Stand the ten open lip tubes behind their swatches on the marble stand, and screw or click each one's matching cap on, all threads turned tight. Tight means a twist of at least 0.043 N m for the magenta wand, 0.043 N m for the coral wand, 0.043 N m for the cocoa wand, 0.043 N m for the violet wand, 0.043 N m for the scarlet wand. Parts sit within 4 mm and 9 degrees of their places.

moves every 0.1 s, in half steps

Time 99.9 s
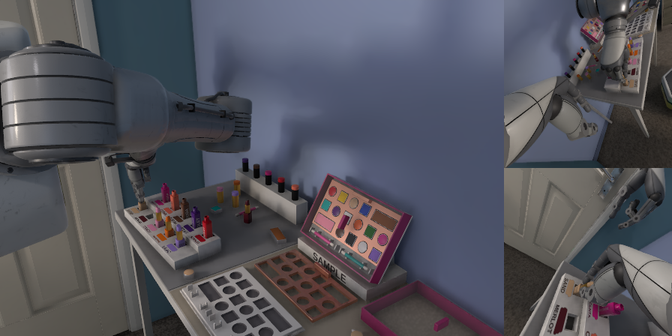C523 R415639524502600504459498591001t516537634i518560635m507549568r489547560e482563439 L394614562500600500402500519015t515471635i517427635m507453580r489457571e308533517

hold
hold
R501500496500498500500t502508498i501493498
R501504496t500499500i500499500
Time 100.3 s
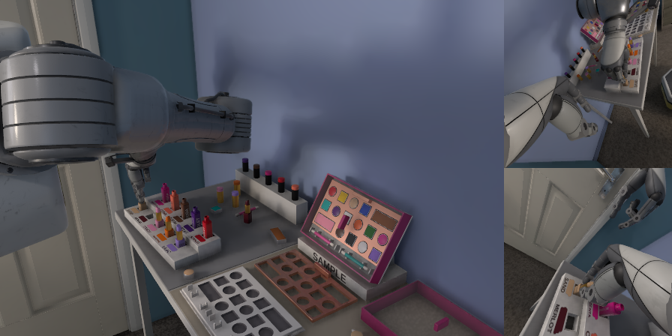C523 R416639524502600504458498591001t516537634i518560635m507549568r489547560e482563439 L394614562500600500402500519015t515471635i517427635m507453580r489457571e308533517

R501502496500498500500i500501500
Rt500499500
Ri500501500
Rt500499500
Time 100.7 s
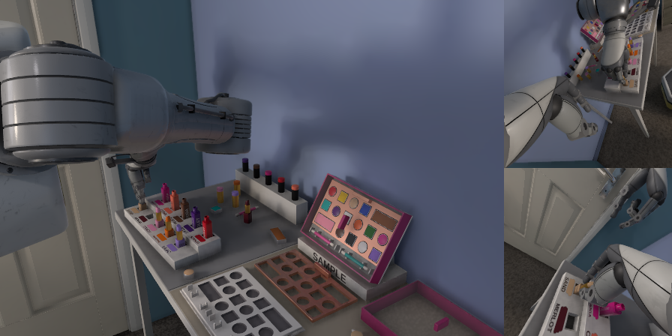C523 R416640524502600503458498591004t516535634i518562636m507549568r489547560e482563439 L394614562500600500402500519015t515471635i517427635m507453580r489457571e308533517

Rt499495500i499505500m500500501
Rt498490500i498512499m500500502r500498505
R499498496t499492500i498512499m500499508r500497507
R499494496t500496500i499508500m500499505r500497507
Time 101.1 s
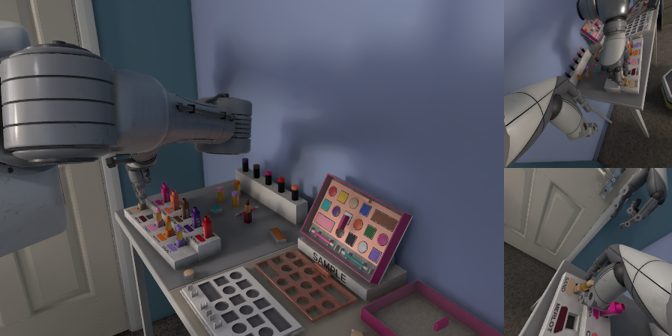C523 R416640524502600503458498591018t515526634i517573635m507548572r489544566e482563439 L394614562500600500402500519015t515471635i517427635m507453580r489457571e308533517

R499478496500502500500m500499508r500499506
R505458497500504500500t500501500m500500506r500500504
R522438494500514500500
R545428491500526500500
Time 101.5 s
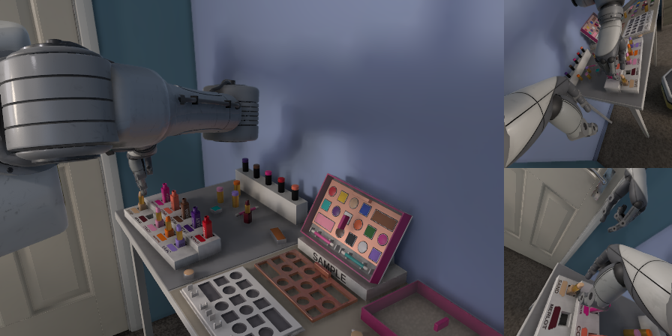C523 R419630524502600503465498594018t515527634i517574636m507547579r489544571e486558440 L394615562500600500402500519015t515471635i517427635m507453580r489457571e308533517

R581446484498542500500r500500501e552464486
R608470479498558502500m500500501e558480475
R623484478498566502500e555488470
R627492479498568500500e549492469
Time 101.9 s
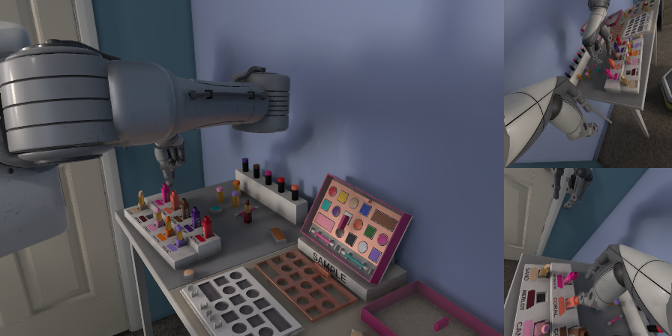C523 R442623520502600501507498600017t515527634i517574636m507547580r489544571e499551434 L394614562500600500402500519015t515471635i517427635m507453580r489457571e308533517

R629498479498568500500e540500471
R629504477498570500500
R629508477498570502500
R627512477500568500500
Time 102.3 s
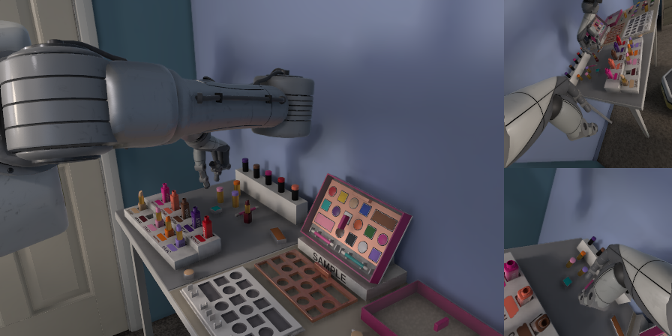C523 R470625516500600500556500583017t515527634i517574636m507547580r489544571e508551427 L394614562500600500402500519015t515471635i517427635m507453580r489457571e308533517

R619520479500564500500
R602530480498556500500
R568532485498536500500
R535530491500518498500
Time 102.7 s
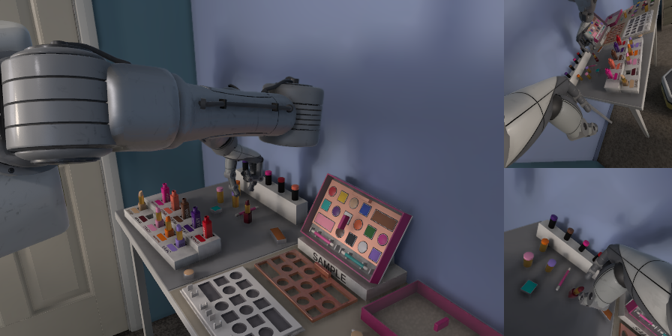C523 R488630513499600500580501561017t515527634i517574636m507547580r489544571e511554424 L394614562500600500402500519015t515471635i517427635m507453580r489457571e308533517

R513520495500508498500
R503510496
hold
R501500496
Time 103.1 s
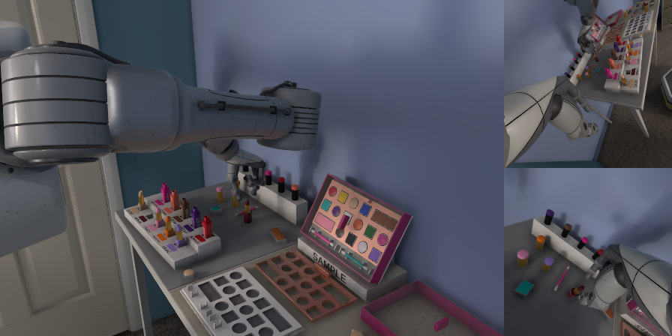C523 R490633513500600500582500558017t515527634i517574636m507547580r489544571e510556424 L394614562500600500402500519015t515471635i517427635m507453580r489457571e308533517

hold
hold
R498518498t500501500i499498500e492520498
R498538498t501504500i500495500
R499540496500498500500i500495500
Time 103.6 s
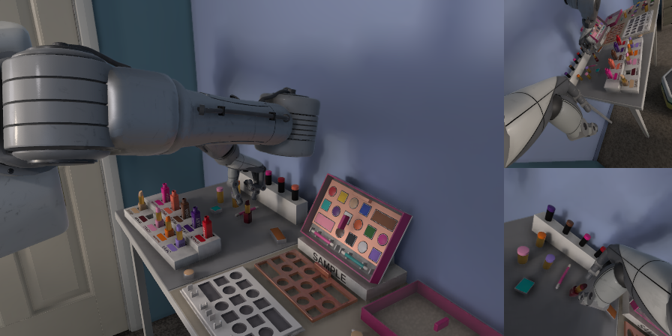C523 R490637512500600500582500558016t515528634i516573636m507547580r489544571e509559424 L394615562500600500402500519015t515471635i517427635m507453580r489457571e308533517

R499532496t500504500i500494500
R501518496t500503501i500494500
Rt500503501i500494500
Rt501504500i501494500
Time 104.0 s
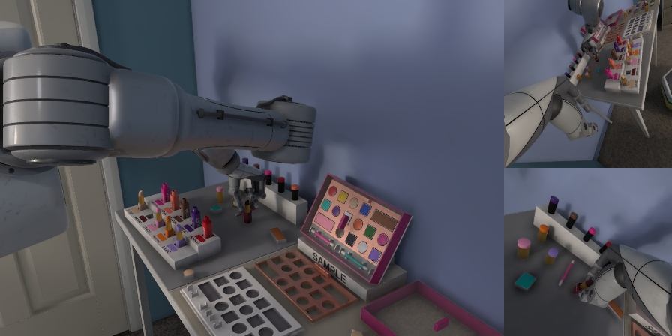C523 R490642512500600500581500558008t516532635i517565636m507547580r489544571e508561424 L394614562500600500402500519015t515471635i517427635m507453580r489457571e308533517

Rt501506500i501494500
Rt501506500i501494500
R498496498t500503499i500496499
R498482498t501509497i502490496m500500498r500500498
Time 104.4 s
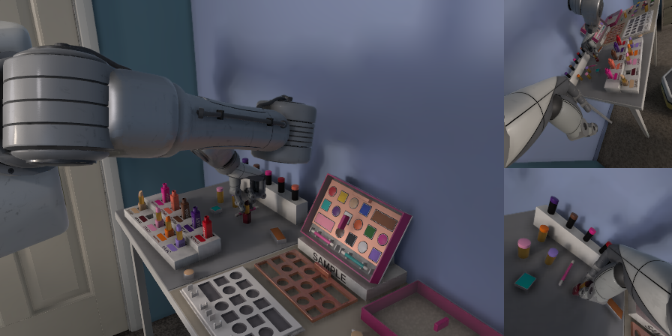C523 R490642512500600500581500558003t516535635i517562637m507547580r489544571e508561424 L394614562500600500402500519015t515471635i517427635m507453580r489457571e308533517

R498460498t502515494i503484493m500500496r500500497
R492424498500496500500t502518494i503483493r500500497
R476396497500488500500t502518494i503483493m500500497r500500497
R445390497500472500500t502518494m500500497r500500497e516446503
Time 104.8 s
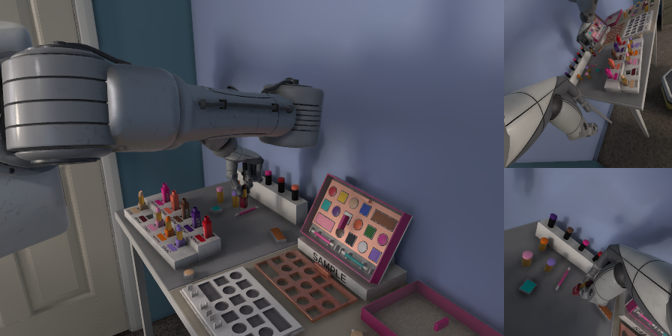C523 R487627512500600500579500562002t516536634i518561635m507547576r489544568e511552424 L394615562500600500402500519015t515471635i517427635m507453580r489457571e308533517

R413402497500454500500t502518494m500500497r500500497
R387432495498440502500t502518494m500500497r500500497
R370458496498432502500t502517494m500500497r500501497
R362484496500430502500t502517494m500500497r500501497
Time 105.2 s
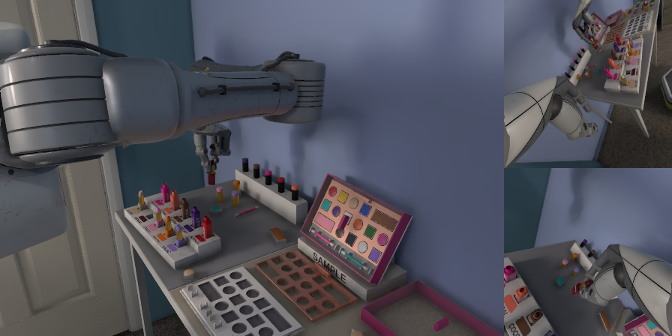C523 R465612512500600500547500588001t516536634i519561636m507547572r489544564e511544426 L394614562500600500402500519015t515471635i517427635m507453580r489457571e308533517

R362504496500428502500t502517494m500500497r500501497
R364524497500428502500
R370542496502432502500t502517494m500501497r500501498e452542527
R393566497502444502500
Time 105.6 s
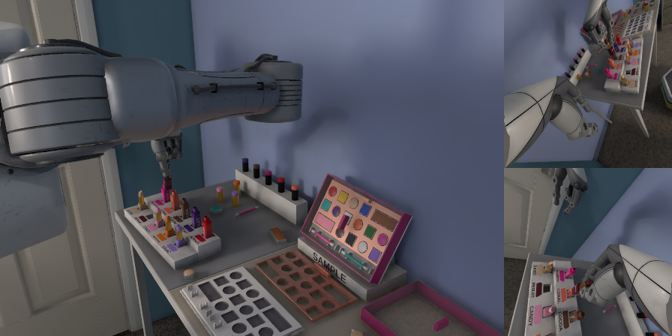C523 R436617512501600499497501600001t516537634i519561636m507548569r489545561e503548432 L394614562500600500402500519015t515471635i517427635m507453580r489457571e308533517

R421580496502458502500
R456570495502476502500
R482548496
R495526497502498502500
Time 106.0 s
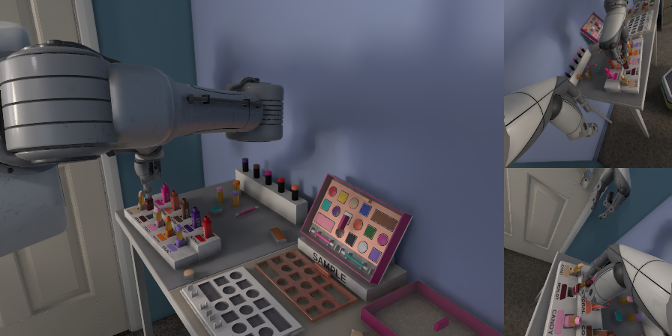C523 R425630512501600500477501597002t516537634i519561636m507548568r489546560e496557434 L394615562500600500402500519015t515471635i517427635m507453580r489457571e308533517

R499512496
hold
hold
hold
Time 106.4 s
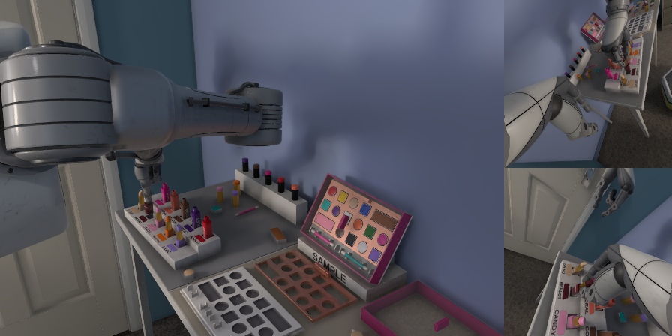C523 R424633512500600500477500597002t516537634i519561636m507548568r489546560e496558434 L394614562500600500402500519015t515471635i517427635m507453580r489457571e308533517

hold
R500504498504506499500
R500510498507510497500
R500514498507508497500t504517495r500501500
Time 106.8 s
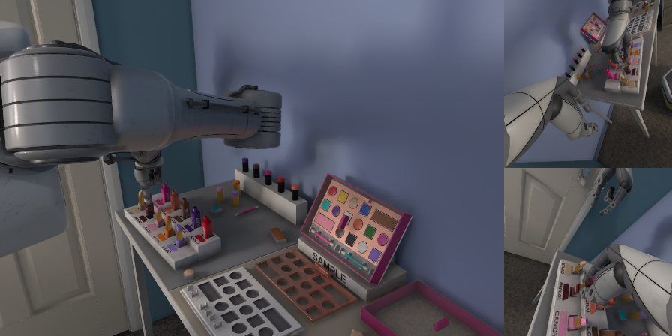C523 R425635513501600503481497598002t516537634i519561636m507548568r489546560e495559434 L394614562500600500402500519015t515471635i517427635m507453580r489457571e308533517

R500516498
R499516496t505517494
R499516496t505518494
R500510498t505518494
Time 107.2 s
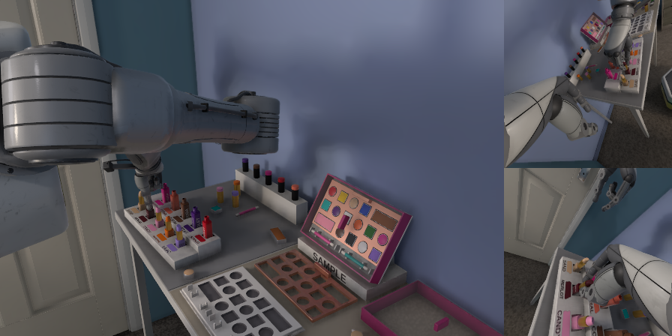C523 R425638513501600504482496598002t516537634i519561636m507548568r489547560e494561434 L394614562500600500402500519015t515471635i517427635m507453580r489457571e308533517

R500502498t505517494
Rt505517494
Rt506517494i501482493
Rt504513496i501487495
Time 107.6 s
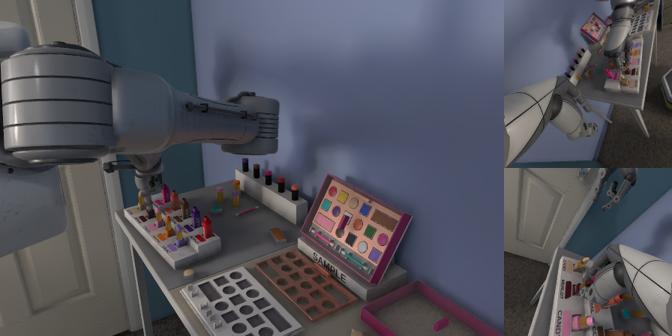C523 R425639513501600504482496598002t516537634i519561636m507548568r489547560e494562434 L394614562500600500402500519015t515471635i517427635m507453580r489457571e308533517

R501500496t501504499i500495499
R501504496500498500500t500499500i501500500
Ri501500500
R498500498t500499500i501500500
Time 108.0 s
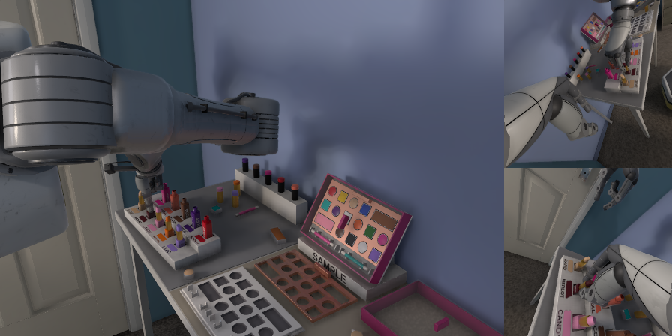C523 R425640513501600504481497598004t516535634i519563636m507548568r489547560e494562433 L394614562500600500402500519015t515471635i517427635m507453580r489457571e308533517

Ri500501500
Rt500498500i500503500
Rt499493500i498509499m500499504r500499503
Rt498490500i498511499m500499506r500499506
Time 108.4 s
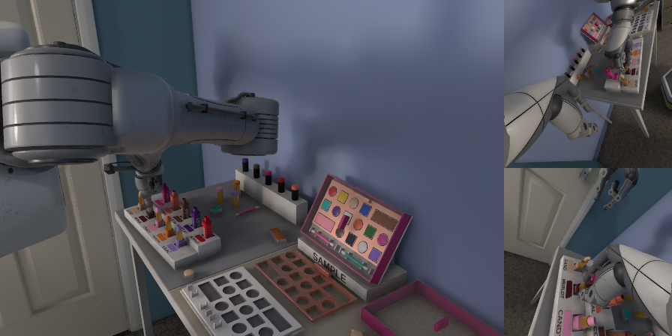C523 R425640513501600504481497598008t516533634i519566636m507548568r489546561e494562434 L394614562500600500402500519015t515471635i517427635m507453580r489457571e308533517

Ri498511500m500500507
R501494496t499496500i498506500m500500507r500499506
R501478496m500500506r500499505
R501460494500502500500r500498504
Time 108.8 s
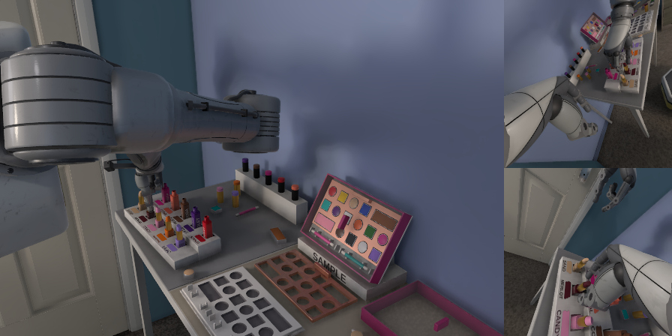C523 R425637513501600504481496598021t514525634i516576636m507547578r489544569e494561434 L394614562500600500402500519015t515471635i517427635m507453580r489457571e308533517

R513448474e528476491
R529444449m499500502r500499501e552472476
R547460420500498500500e572478456
R560478396e582484439
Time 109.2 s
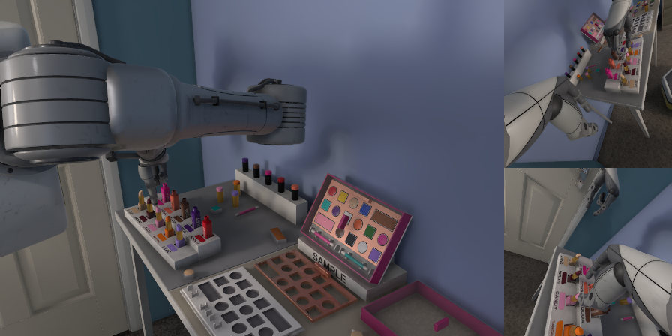C523 R432627500501600505481496598021t514525634i516576636m506547580r489543571e505555428 L394615562500600500402500519015t515471635i517427635m507453580r489457571e308533517

R566490385498496502500e585490425
R566496385496496501500e580492418
R564498384
R564498384496496499500
